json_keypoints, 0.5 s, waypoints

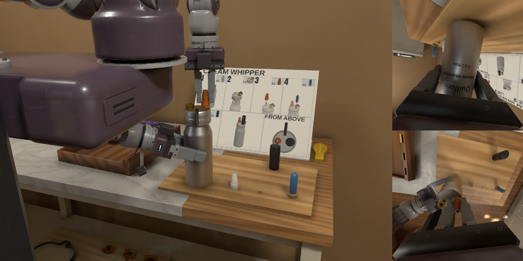R 397 -167 252, 0 0 -100, 32 -95 0, 20. L 390 -146 108, 47 -82 -33, 86 50 0, 76. Base. Camera -362 -435 447, 88 34 -33, 35 -94 -2
{"right": {"points": [396.4, -167.1, 372.4, 390.4, -148.7, 252.3, 402.9, -186.2, 252.5]}, "left": {"points": [333.3, -48.6, 147.5, 431.5, -122.4, 107.5, 348.9, -170.5, 107.8]}, "base": [0.0, 0.0, 0.000]}

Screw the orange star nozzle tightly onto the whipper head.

{"right": {"points": [396.6, -167.2, 371.5, 388.2, -143.6, 251.4, 405.0, -191.3, 251.5]}, "left": {"points": [333.4, -49.0, 148.0, 427.2, -125.2, 107.7, 353.3, -168.3, 108.0]}}
